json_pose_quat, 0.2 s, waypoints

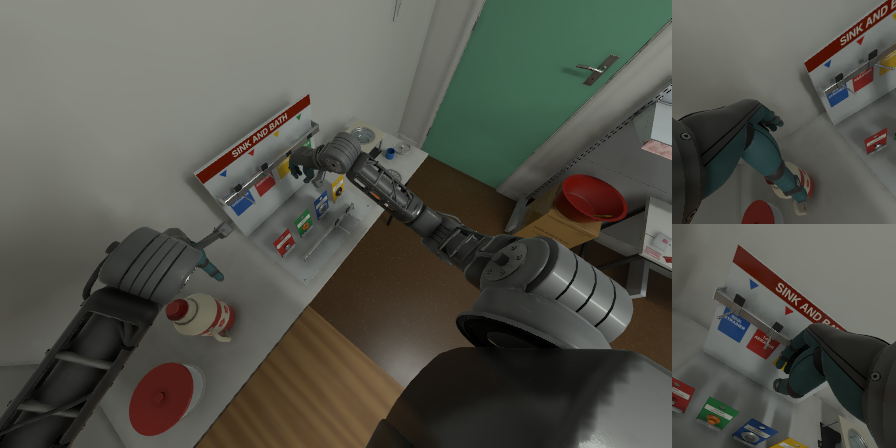R 572 -355 319, 20 0 -98, 98 0 20, 16, tips 15 32 124, 24 62 125, 7 62 125, -10 40 66. L 522 -1 421, 0 0 -100, -100 0 0, 96, tips 15 12 123, 21 -106 124, 4 -106 125, -13 -107 122. Camera 200 -51 872, 29 -37 -88, -79 -61 0
{"right": {"position": [0.572, -0.355, 0.319], "rotation": [0.070, 0.703, 0.704, 0.070], "gripper": 0.016, "thumb": [0.015, 0.032, 0.124], "index": [0.024, 0.062, 0.125], "middle": [0.007, 0.062, 0.125], "ring": [-0.010, 0.040, 0.066]}, "left": {"position": [0.522, -0.001, 0.421], "rotation": [0.001, 0.707, -0.707, 0.000], "gripper": 0.096, "thumb": [0.015, 0.012, 0.123], "index": [0.021, -0.106, 0.124], "middle": [0.004, -0.106, 0.125], "ring": [-0.013, -0.107, 0.122]}}

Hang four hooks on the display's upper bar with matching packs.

{"right": {"position": [0.519, -0.384, 0.239], "rotation": [0.085, 0.701, 0.703, 0.083], "thumb": [0.015, 0.031, 0.124], "middle": [0.007, 0.063, 0.125], "ring": [-0.010, 0.041, 0.065]}, "left": {"position": [0.522, -0.001, 0.422], "rotation": [0.000, 0.707, -0.707, 0.000]}}
